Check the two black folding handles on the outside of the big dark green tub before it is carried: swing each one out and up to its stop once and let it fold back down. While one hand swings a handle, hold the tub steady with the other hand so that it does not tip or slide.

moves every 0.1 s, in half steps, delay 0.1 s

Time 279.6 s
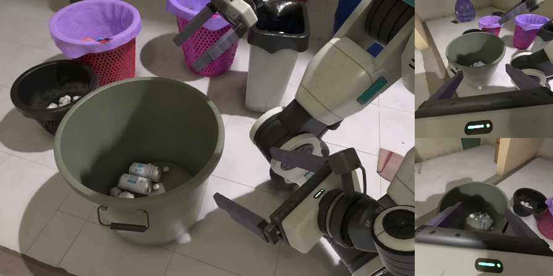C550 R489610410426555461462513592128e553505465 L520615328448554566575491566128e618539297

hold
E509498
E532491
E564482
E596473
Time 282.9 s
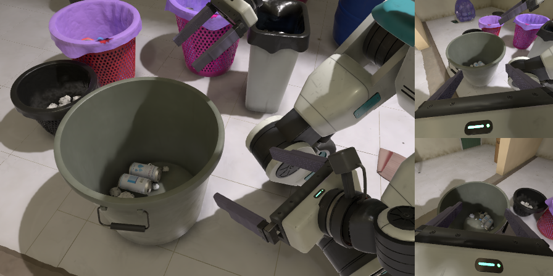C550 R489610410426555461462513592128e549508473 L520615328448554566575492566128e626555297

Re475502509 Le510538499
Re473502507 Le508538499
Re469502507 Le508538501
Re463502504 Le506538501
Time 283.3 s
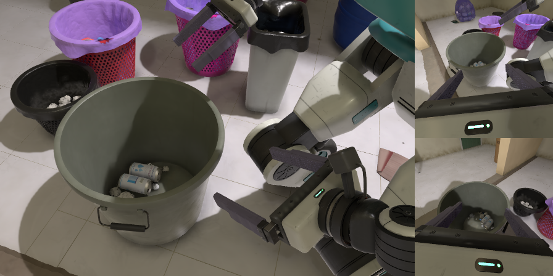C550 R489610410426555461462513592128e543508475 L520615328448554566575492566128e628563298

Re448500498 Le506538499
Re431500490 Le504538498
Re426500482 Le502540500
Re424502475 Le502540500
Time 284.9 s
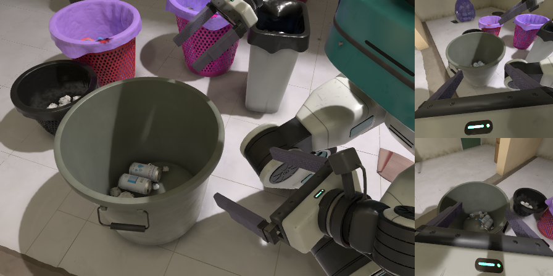C550 R489610410426555461462513592128e505511461 L520615328448554566575491566128e629588297

hold
R501510508496504496488 L485504490489506507492
R504522517493510489460 L466510482476514515473
R509536529488516483460e524504517 L446516476459524524500
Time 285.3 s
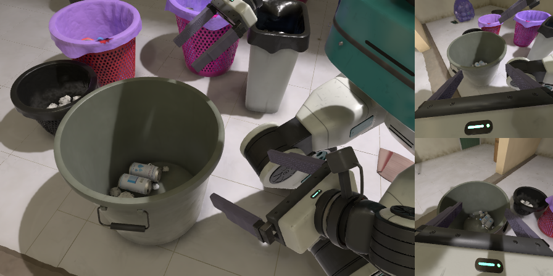C550 R489611411426556462464516592128e505511462 L518616327448556565577498564128e628589296

R512546538482522478460e535506526 L432522474444532530460
R513552542481526476460e532508522 L430526482438538533463
R513554544481526474460e528510517 L432530492438542531465
R511554542481528474460e526512517 L439532501438546529500
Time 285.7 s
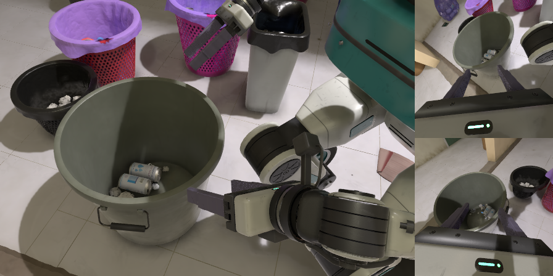C550 R492622419430563466484533593080e511512466 L504621323449568552586538534070e613591286

R512556540483528476460 L447534510437548525484
R512558540485528476460 L454536519437548521500
R508558537485530476460 L459534524440550517500
R507560531485532476460e519524508 L467536526442554516500
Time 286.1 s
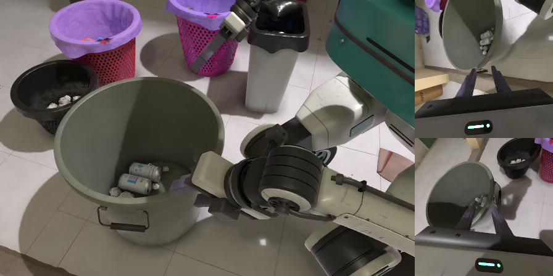C550 R494634428436572471511546588048e517516470 L492628326452581535579557478045e597589281

R505562527485532476500e521528508 L475536529442556512500
R500562520484530478471e525532507 L483534528443556508500
R498560516486530480500e527536507 L487532525447554504500
R497548510492524485500 L494526517460544500500
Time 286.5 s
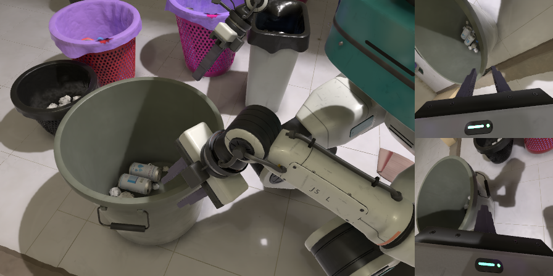C550 R494648433443579476540552576000e523523472 L487636332456588516554540426045e581586280

R499532508495516489500 L499516510474530499500
R500514504 L500508504488514501500
R498504502500502498500 L500502502496504500500
hold
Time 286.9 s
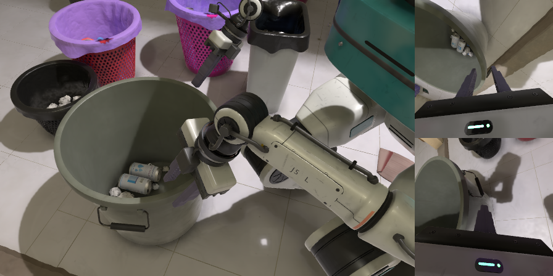C550 R494654435446581479551551569000e526528472 L486639333458591509538526411045e573583282

R500500500500500500500
hold
hold
R492504495 L502508504
R481510490500498500500 L503516506500498500500
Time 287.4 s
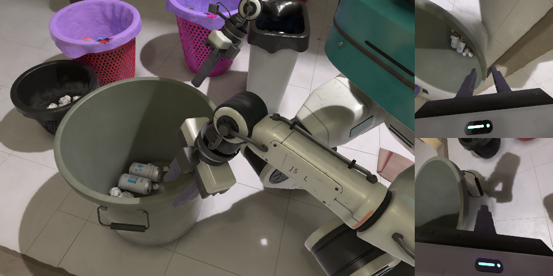C550 R494654435446582479551551569000e526528472 L486639334459591509538526411045e573583282

R469520486500496500500 L497526506500496500500
R464530484500496500500 L489532505500494500500
R464536482500496500500 L485534504
R470538485 L485532504502498500500
